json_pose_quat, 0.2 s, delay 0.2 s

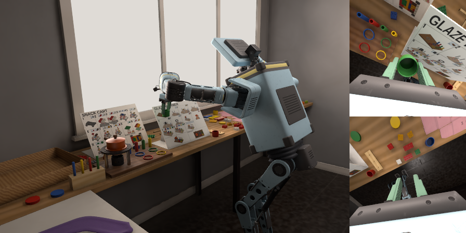R 377 -351 320, 0 0 -100, -26 -97 0, 31. L 518 345 245, 18 3 -98, 22 -97 1, 49. Base. Camera -694 1448 584, 70 -68 -22, -70 -71 -4
{"right": {"position": [0.377, -0.351, 0.320], "rotation": [0.001, -0.991, 0.131, -0.001], "gripper": 0.031}, "left": {"position": [0.518, 0.345, 0.245], "rotation": [0.007, -0.990, -0.112, -0.090], "gripper": 0.049}, "base": [0.000, 0.000, 0.000]}

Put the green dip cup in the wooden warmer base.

{"right": {"position": [0.377, -0.350, 0.320], "rotation": [0.001, -0.991, 0.131, 0.000]}, "left": {"position": [0.519, 0.346, 0.245], "rotation": [0.006, -0.990, -0.112, -0.090], "gripper": 0.046}, "base": [-0.008, -0.020, 0.002]}
